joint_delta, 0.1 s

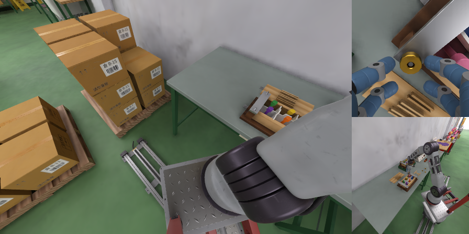R joints 78 29 107 10 42 -166, 432 -524 99, 12 -2 -99, 16 99 0, 35, tips 18 -26 146, 18 26 147, -18 25 146, -18 -25 146. Torso joints 381. Base. Camera 292 175 519, 54 -12 -83, -21 -98 0

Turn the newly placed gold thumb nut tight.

R499499502500498505490t500506500i500493500m500494500r500506500 B500500500
